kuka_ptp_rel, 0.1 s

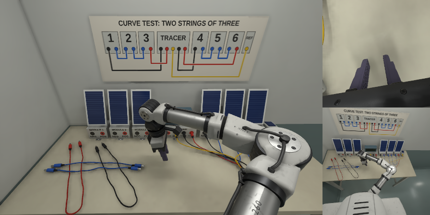R joints 52 105 -89 112 99 -99 156, 686 -18 86, -3 -25 -97, -99 12 0, 29. Torso joints 646. Base. Head 0 30. Camera 260 0 563, 87 0 -50, 0 -100 0

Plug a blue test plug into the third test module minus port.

PTP_REL {A1 0.04, A2 0.01, A3 0.03, A4 0.05, A5 0.01, A6 0.00, A7 0.01}
SET_base({forward -0.6, left 15.5, turn_left 0.12})
